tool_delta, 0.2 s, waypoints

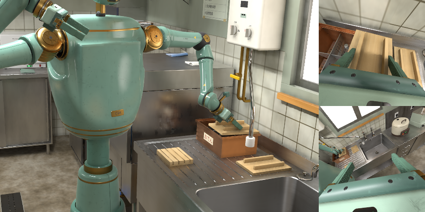R -231 138 1322, 86 51 6, 5 4 -100, 110. L 391 619 1975, 71 64 29, 36 3 -93, 92. Base. Camera 1656, 1 26 96, 100 -4 0

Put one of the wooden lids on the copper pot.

R500500500500500500500 L497503506500501499490 B500501500
